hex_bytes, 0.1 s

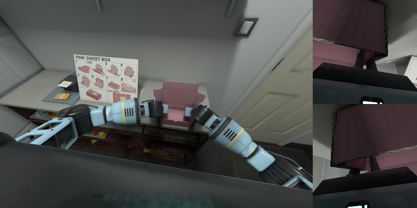R 220 548 420, 11 74 66, -99 0 17, 25. L 20 545 451, 12 74 66, -99 1 16, 9. Base. Head 9 49. Camera 1418, 0 75 66, 100 0 0

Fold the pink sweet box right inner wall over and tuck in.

8017F27FE800800800FFF800800800800800800FFF800800800800800
